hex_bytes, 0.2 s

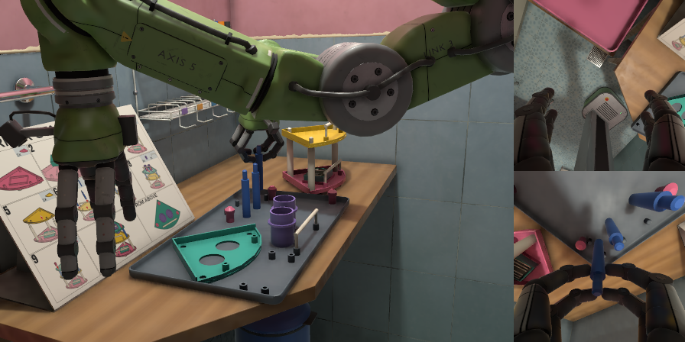R -16 296 1174, -13 96 27, -91 0 -42, 15, tips 18 -17 131, 18 14 131, -18 10 130, -18 -10 129. L -182 213 516, 0 100 0, -10 0 99, 126, tips 18 74 147, 18 -74 147, -18 -74 147, -18 74 147. Base. Camera 409, -1 27 96, 100 4 0

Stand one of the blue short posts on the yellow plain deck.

8008097FE800800800E918007EE8038008008008008008008007F4802800800800800800800000800800800800800800800800800800800800800800800
